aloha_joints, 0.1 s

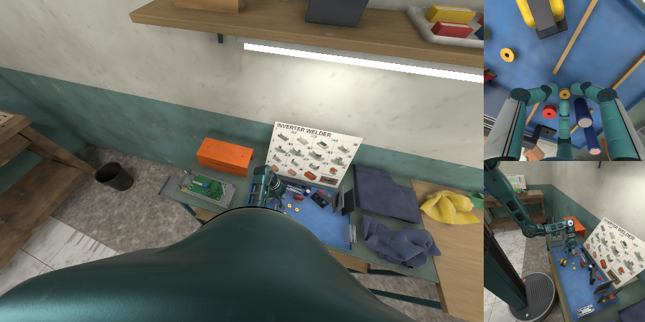R joints 2 9 84 -40 -95 -89, 423 -85 22, 0 0 -100, 10 99 0, 26, tips 0 -21 153, 18 11 152, -19 11 153. Torso joints 791. Base. Camera 98 13 852, 53 10 -84, 19 -98 0
[0.038, 0.154, 1.470, -0.703, -1.653, -1.556, 0.17, 0.000, -0.021, 0.153, 0.018, 0.011, 0.152, -0.019, 0.011, 0.153, 0.791, 0.000, 0.000, 0.000]

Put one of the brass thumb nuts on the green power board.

[0.038, 0.154, 1.471, -0.704, -1.653, -1.556, 0.10, 0.000, -0.015, 0.153, 0.014, 0.009, 0.153, -0.014, 0.008, 0.153, 0.791, 0.000, 0.000, 0.000]
